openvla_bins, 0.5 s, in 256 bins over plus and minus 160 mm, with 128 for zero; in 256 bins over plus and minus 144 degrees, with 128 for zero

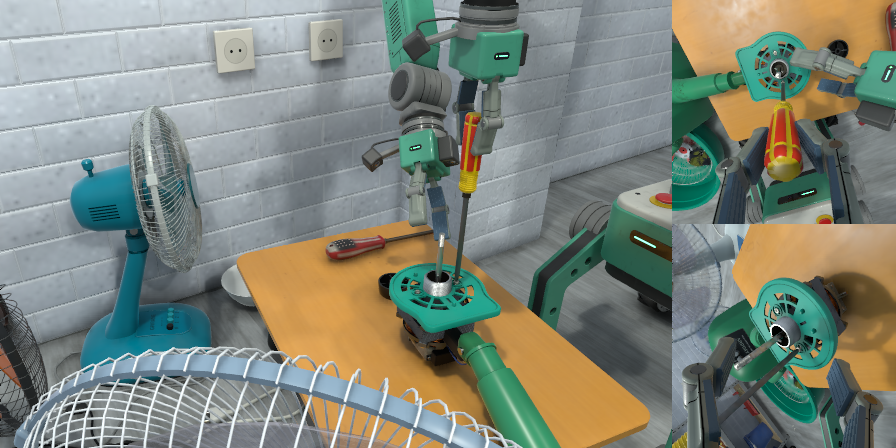R 134 5 804, 3 96 -29, 50 24 83, 81. L 169 -102 697, 1 88 47, -31 -45 84, 24. Base. Camera 788, 0 -89 -46

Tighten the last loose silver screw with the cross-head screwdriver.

128 128 128 128 128 128 177 127 129 127 128 179 155 0 128 128 128
